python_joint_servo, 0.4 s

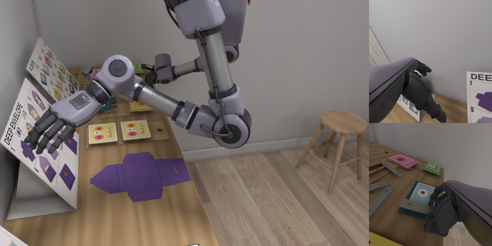R joints -17 22 83 -24 -44 102, 364 -504 25, 30 4 -95, 32 -95 5, 10, tips 15 28 109, 22 61 110, 5 45 65, -12 42 57, -28 40 52. L joints -27 6 138 -43 -74 78, 329 401 300, 45 18 -87, -30 -89 -34, 96, tips 15 12 123, 26 -105 124, 5 -106 125, -16 -106 122, -40 -102 103. Torso joints 683. Base. Camera -97 1023 752, 15 -85 -50, -98 -19 3
right.servo_j([-0.303, 0.377, 1.443, -0.424, -0.775, 1.785])
right.gripper.move(0.010)
right.move_thumb(0.015, 0.028, 0.109)
right.move_index(0.022, 0.061, 0.110)
right.move_middle(0.005, 0.045, 0.065)
right.move_ring(-0.012, 0.042, 0.057)
right.move_little(-0.028, 0.040, 0.052)
left.servo_j([-0.472, 0.100, 2.401, -0.755, -1.284, 1.359])
left.gripper.move(0.096)
left.move_thumb(0.015, 0.012, 0.123)
left.move_index(0.026, -0.105, 0.124)
left.move_middle(0.005, -0.106, 0.125)
left.move_ring(-0.016, -0.106, 0.122)
left.move_little(-0.040, -0.102, 0.103)
torso.move(0.683)
base.move(0.000, 0.000, 0.000)

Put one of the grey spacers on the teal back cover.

right.servo_j([-0.300, 0.373, 1.435, -0.429, -0.771, 1.786])
right.gripper.move(0.000)
right.move_thumb(0.016, 0.032, 0.107)
right.move_index(0.022, 0.056, 0.107)
right.move_little(-0.027, 0.040, 0.052)
base.move(0.000, 0.000, -0.001)
